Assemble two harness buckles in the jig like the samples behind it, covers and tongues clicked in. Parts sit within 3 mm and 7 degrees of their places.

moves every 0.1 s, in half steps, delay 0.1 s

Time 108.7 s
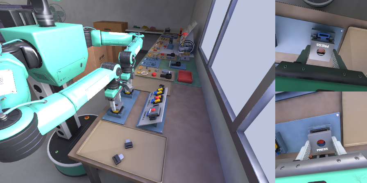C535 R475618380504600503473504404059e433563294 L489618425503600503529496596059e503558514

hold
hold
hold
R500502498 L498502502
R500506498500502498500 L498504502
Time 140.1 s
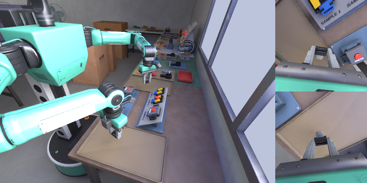C535 R480618338499600500582501443033e408557278 L515612436500600499408500460033e499557527

R477498574500470500500 L415498434500562500500e520502440
R477498572500472500500 L419498431500560502500e520506434
R477498572500474500500 L419498431500556502500e519504429
R479500568500478500500 L419500431500550500500e517506425
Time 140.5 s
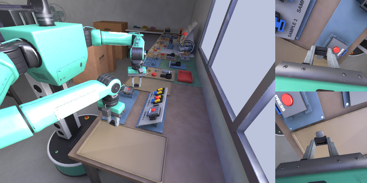C535 R475618353500600500593500462033e415557282 L498612421499600500400499504033e503557514

R480504560500482500500 L423508435500542500500e513510421
R485506549502486500500 L432518443498532500500e509510431
R488514535 L455536465498518500500e503524456
R493516519500498502500 L483542487e499528484
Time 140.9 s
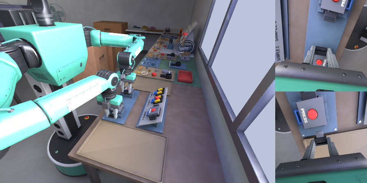C535 R472620363499600500596501472033e421559285 L485616409499600500404500528033e505560500

R497514510 L496536500
R498512504 L498526504500500500500
R498506500500500498500
hold
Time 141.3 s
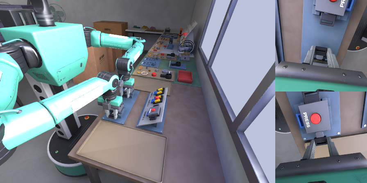C535 R471623364499600500596501472033e422561286 L484622409499600500404499528033e505563499

L498498500
hold
R500498502
R500498504 L500500506
R501498508 L501500510
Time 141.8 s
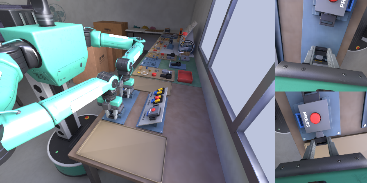C535 R471623364499600500596501472033e422561286 L484622409499600500404499528033e505563500

R501500510 L501498510
R501498510 L501498508
R501496508 L500496506
R500494506 L498496506
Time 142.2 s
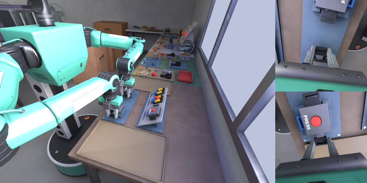C535 R472623366499600500596501472033e423561287 L485622411499600500404499528033e505563501

R501496508 L501496510
R501498510 L503498512
R501498508
hold
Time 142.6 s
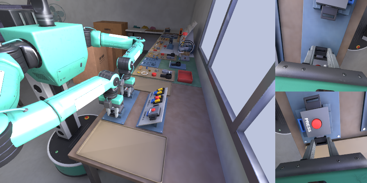C535 R472623367499600500596501472033e425561288 L485622412499600499404499528033e504563503

hold
hold
R498498502
R500498506 L498498504
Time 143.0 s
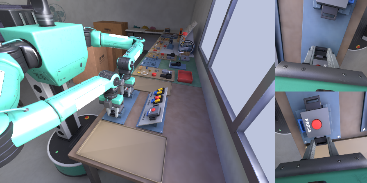C535 R472623367499600500596501472033e425561288 L485622412499600500404499528033e504563503

R501500510 L501498510
R503500514 L503500516
R503498518 L503500518
R503498518 L503498518
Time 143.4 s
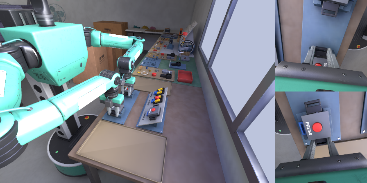C535 R473623369499600499596501472033e427561289 L486622414499600499404499528033e504563506

R503498520 L505498520
R504498522 L505500520
hold
R501498514 L503502512
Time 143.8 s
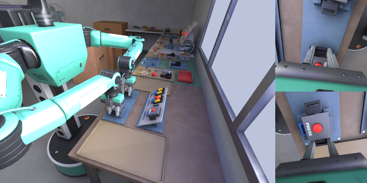C535 R473623369499600498596501471033e429561290 L486621414499600498404499528033e504563508

R498500504 L500502502
R496500498 L498502496
R496500494 L495500492
R496498494
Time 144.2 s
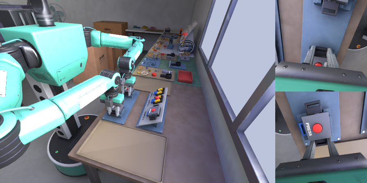C535 R473623369499600500596501472033e427561289 L486622414499600500404499528033e504563505

L498498496
R498498500 L498498498
hold
hold
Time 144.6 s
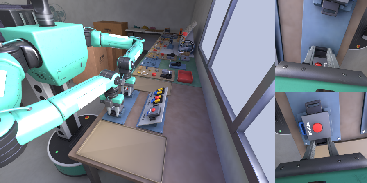C535 R473623369499600500596501472033e426562289 L486622414499600500404499528033e504563504

R498498502 L498498500
R500498504498500500510 L498498504498500500510
R500498504500500500506 L500498504498500500506
hold
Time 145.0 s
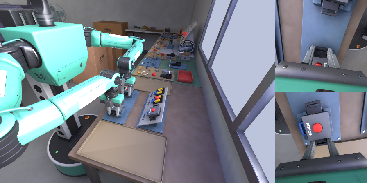C535 R473623369499600500596501472042e426562289 L486622414499600499404499528040e504563505

hold
hold
hold
R498486502 L498486502
R498468502 L498468502
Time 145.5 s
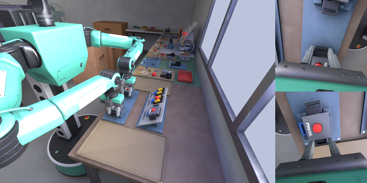C535 R473622369499600500596501472039e426561289 L486621414499600499404499528039e504563505

R498444502 L498446500
R498428504 L498428502e504458500
R497412516e517452509 L497412514
R498406532500500500540 L498406528500500500540
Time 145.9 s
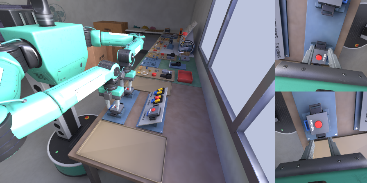C535 R473608370499600500596501472039e428554289 L486607415499600499404500528039e505554507

R499418548498500500540 L497420544500500500540
R500440554500500500540 L497440550500500500540
R499462546500500500529 L499460542500500502538
R498478530 L498476530
